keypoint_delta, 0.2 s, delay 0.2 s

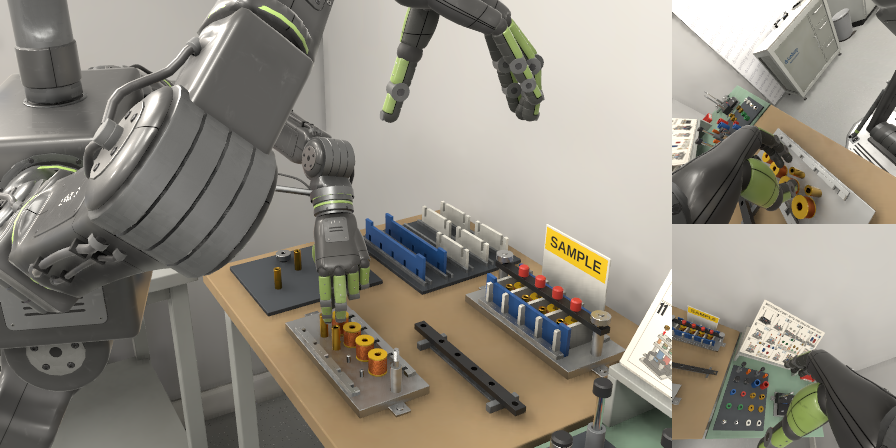R 101 208 678, 0 100 0, 99 0 11, 96, tips 15 -12 123, 21 106 124, 4 106 125, -13 107 122, -28 104 102. L -24 612 996, 2 100 -2, -11 2 99, 24, tips 15 -28 124, 24 -66 125, 6 -66 125, -10 -41 64, -22 -39 58. Base. Camera 1542, -1 43 90, 100 3 0

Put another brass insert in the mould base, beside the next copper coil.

R499500501t500500500 L465476566499500507500500498t500501500i500499500m500499500r500500501l500500500 B500500500
